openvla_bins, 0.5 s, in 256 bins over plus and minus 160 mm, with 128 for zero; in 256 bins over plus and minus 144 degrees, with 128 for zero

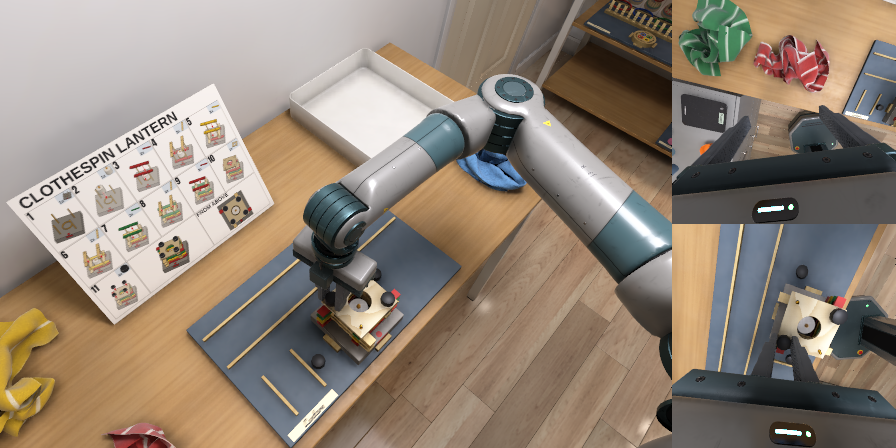R -7 133 852, -3 56 83, 82 49 -30, 25. L -287 367 461, -3 56 83, 37 -77 53, 128. Base. Camera 898, 3 -56 -83

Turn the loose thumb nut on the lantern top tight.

128 128 128 129 113 106 80 128 128 128 128 128 128 255 128 128 128
